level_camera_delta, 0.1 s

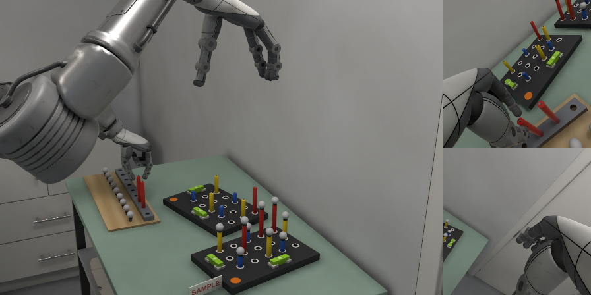R 18 228 940, 0 100 0, 92 0 40, 104, tips 9 -10 133, 25 112 135, 7 113 135, -11 113 131. L -244 685 1576, 0 100 0, -96 0 -28, 9, tips 16 -33 135, 16 -69 136, 7 -47 80, -11 -43 71. Base. Camera 792, 0 36 93, 100 0 0

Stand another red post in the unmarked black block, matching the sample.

L500504500500500500499t499500500i500500500m500500499r500500500 B500500500
